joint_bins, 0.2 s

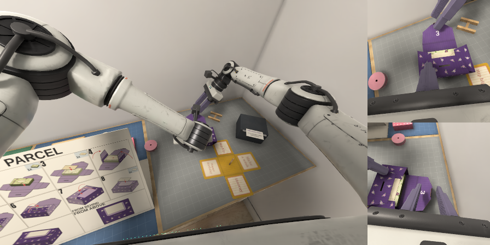R joints 79 18 -86 33 -60 78 -80, 625 -117 913, -5 58 -82, 100 -2 -7, 44. L joints 106 -9 -125 100 -117 64 120, 473 -66 902, 58 -2 -82, -3 -100 0, 0. Torso joints 399. Base. Camera 147 -8 1366, 66 -7 -74, -11 -99 0

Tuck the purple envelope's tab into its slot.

125 132 128 135 127 123 131 88 128 128 128 128 128 128 128 0 128 128 128 128
